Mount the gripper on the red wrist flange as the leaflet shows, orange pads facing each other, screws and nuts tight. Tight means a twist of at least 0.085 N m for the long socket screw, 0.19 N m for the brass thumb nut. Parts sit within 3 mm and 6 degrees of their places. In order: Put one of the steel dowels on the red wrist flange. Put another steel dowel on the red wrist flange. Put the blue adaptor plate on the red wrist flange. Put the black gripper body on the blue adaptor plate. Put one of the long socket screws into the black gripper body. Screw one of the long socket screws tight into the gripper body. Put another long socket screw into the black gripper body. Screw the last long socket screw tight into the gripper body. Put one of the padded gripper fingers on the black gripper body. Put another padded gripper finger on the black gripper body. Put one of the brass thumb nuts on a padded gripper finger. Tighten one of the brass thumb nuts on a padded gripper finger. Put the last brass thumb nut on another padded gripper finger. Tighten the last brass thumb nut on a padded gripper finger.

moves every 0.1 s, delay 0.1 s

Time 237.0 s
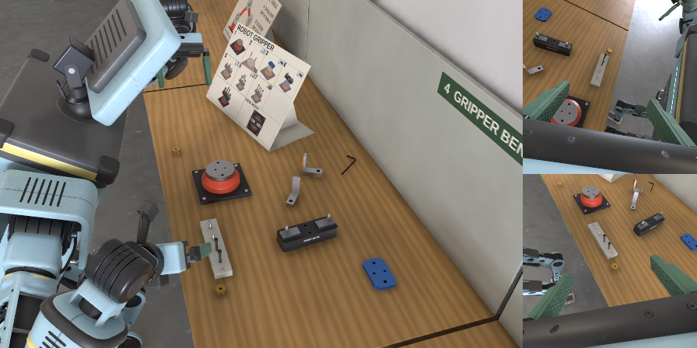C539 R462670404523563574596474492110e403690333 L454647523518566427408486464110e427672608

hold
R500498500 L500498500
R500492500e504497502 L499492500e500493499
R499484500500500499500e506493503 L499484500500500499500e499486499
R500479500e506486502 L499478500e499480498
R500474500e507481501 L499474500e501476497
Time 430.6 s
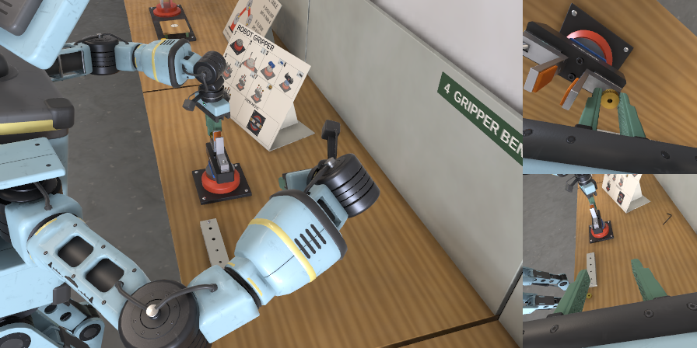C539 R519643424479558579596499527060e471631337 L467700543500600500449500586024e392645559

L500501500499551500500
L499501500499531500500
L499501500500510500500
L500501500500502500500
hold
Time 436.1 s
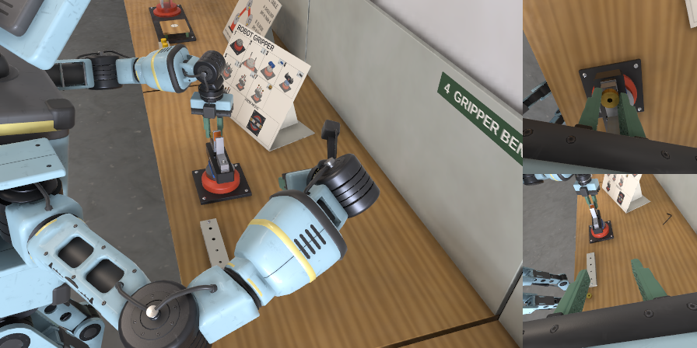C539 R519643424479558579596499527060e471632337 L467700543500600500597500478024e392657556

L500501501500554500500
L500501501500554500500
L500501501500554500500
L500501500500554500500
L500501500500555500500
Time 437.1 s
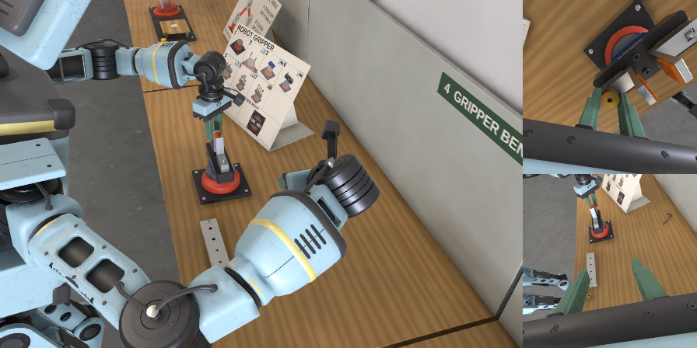C539 R519643424479558579596499527060e471632337 L467700543500600501433500426024e392649559

L500501500500555500500
L500501500499555500500
L500501500499554500500
L500501500500554500500
L500501500500555500500
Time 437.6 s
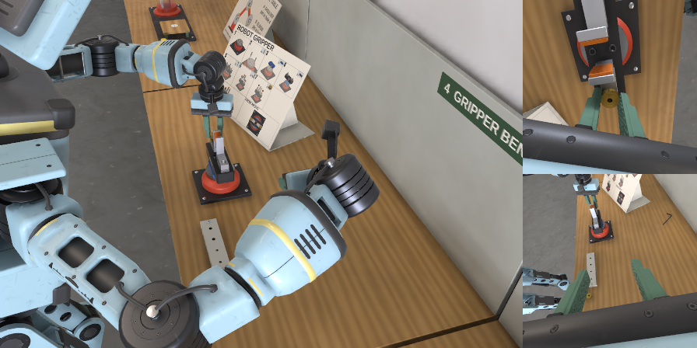C539 R519643424479558579596499527060e471632337 L467700543500600500405500530024e392646560

L500501500500555500500
L500501500500554500500
L500501500500555500500
L500501500499555500500
L500501500499551500500
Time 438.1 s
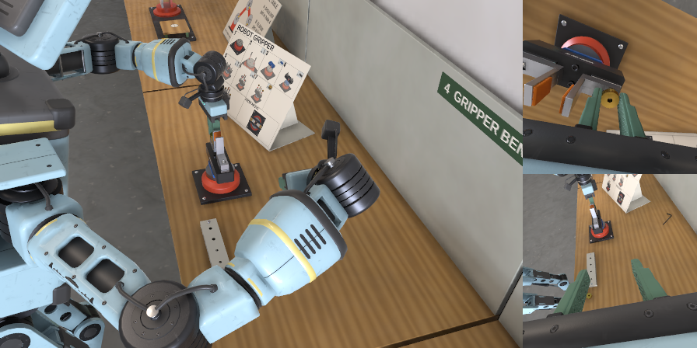C539 R519643424479558579596499527060e471632337 L467700543500600500468500595024e392644560

L500501500500532500500
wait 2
L500501500500500500500
hold
L500501500500500500510
L500501500500500500508
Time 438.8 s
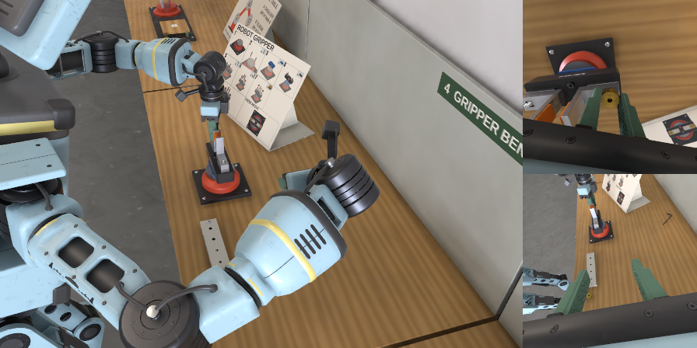C539 R519643424479558579596499527060e471632337 L467700543500600500506500600024e392644560

hold
L500500500
L500500500500496500500
L500500500500477500500
L500500500500457500500
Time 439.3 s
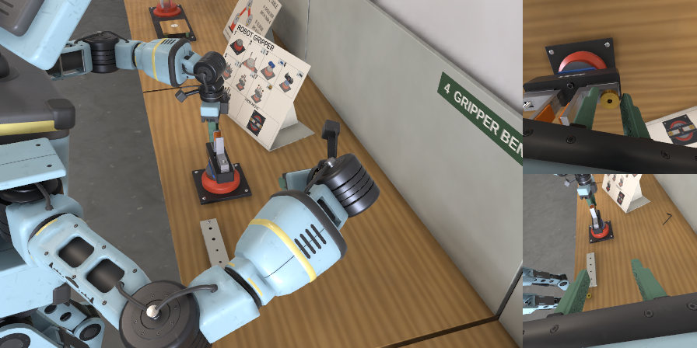C539 R519643424479558579596499527060e471632337 L467700544500600500499500600032e392644560

L500500500500448500500
L500500500500447500500e499507498
L500500500500447500500
L500500500500447500500
L500500500500446500500
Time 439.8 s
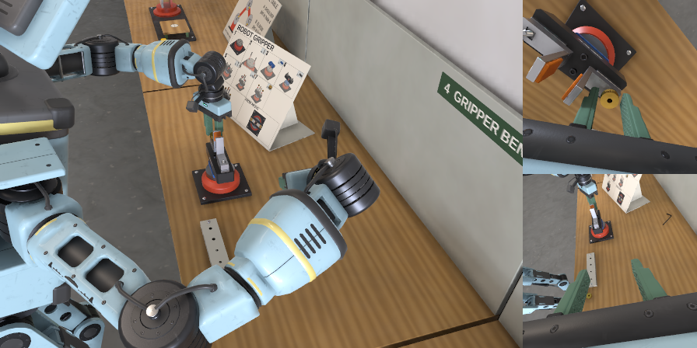C539 R519642424479558579596499527060e471631337 L467700543500600500423500563032e391646559

L500500500500447500500
L500500500500447500500
L500500500500446500500
L500500500500447500500
L500500500500447500500
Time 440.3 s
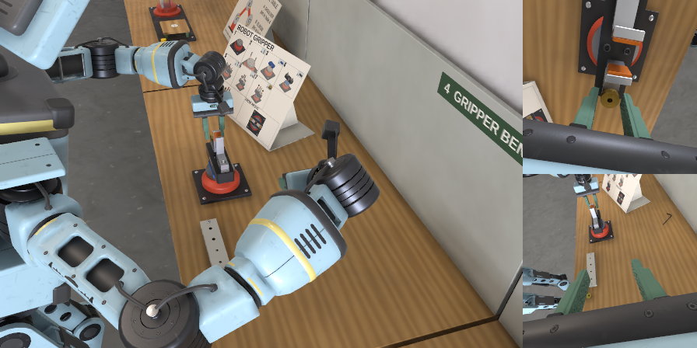C539 R519643424479558579596499527060e471631337 L467700544500600500410500457032e391649559

L500500500500447501500
L500500500500447501500
L500500500500447500500
L500500500500447500500
L500500500501446500500
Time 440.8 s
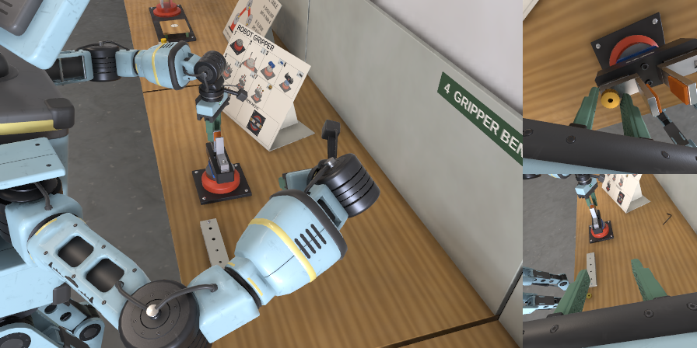C539 R519643424479558579596499527060e471631337 L467700544500600500489500401032e391651558

L500500500501447500500
L501500499500447500500
L500500500500447500500
L500500500500447500500
L500500500500447500500e501510496
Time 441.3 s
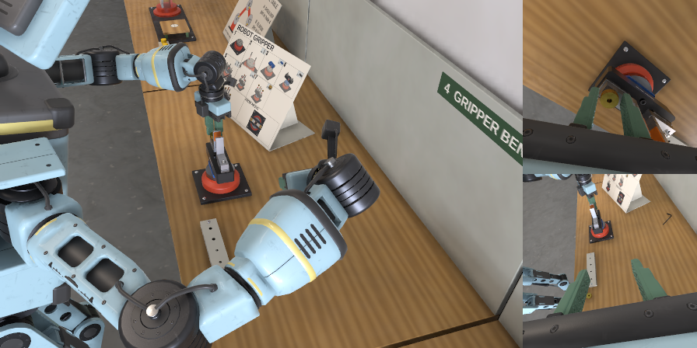C539 R519643424479558579596499527060e471631337 L467700543500600500572500431032e391654557

L500500500500447500500
L500501500500447500500
L501499500500447500500
L500500500500446501500
L500500500500446500500
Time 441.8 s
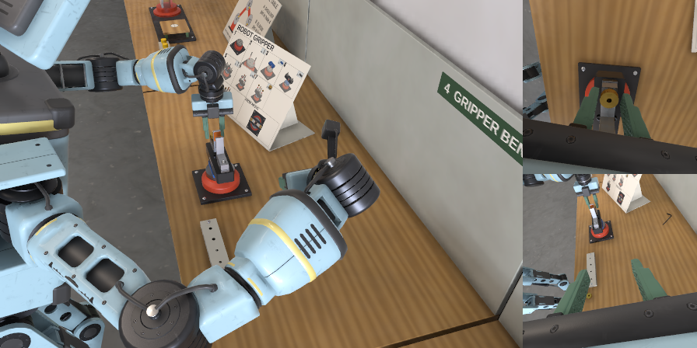C539 R519643424479558579596499527060e471631337 L467700544500600500597500525032e392658555

L500500500500451500500
L500500500500470500500
L500500500500489500500
L500500500
L500500500500501500468
